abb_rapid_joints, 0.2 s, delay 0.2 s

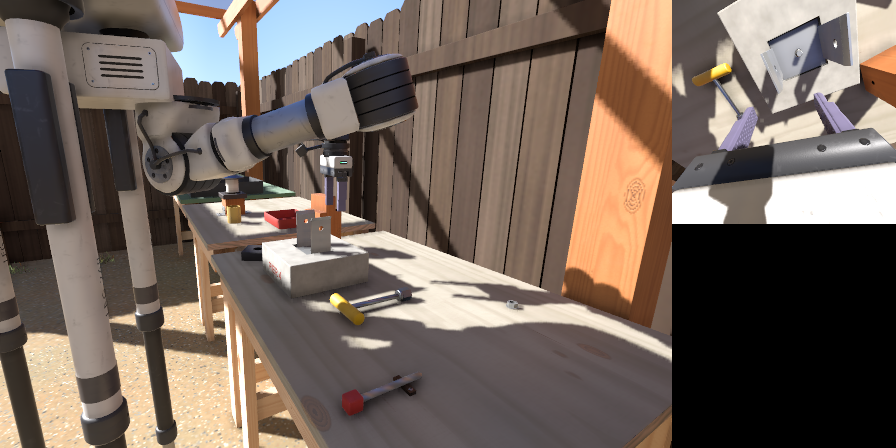R joints 40 106 -79 127 -71 89 -95, 570 163 208, 0 0 -100, -5 100 0, 80. Torso joints 622. Base. Camera 315 -667 358, 29 93 -23, 96 -29 1
MoveAbsJ [40.3,105.7,-79.1,127.2,-70.9,88.7,-94.7], vmax, fine, tool0;
g_MoveTo 80.0;
Set_torso [622.3];
Set_base [0.0,0.0,0.0];

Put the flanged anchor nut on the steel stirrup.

MoveAbsJ [47.5,101.9,-86.7,117.3,-77.8,87.0,-97.0], vmax, fine, tool0;
g_MoveTo 37.1;
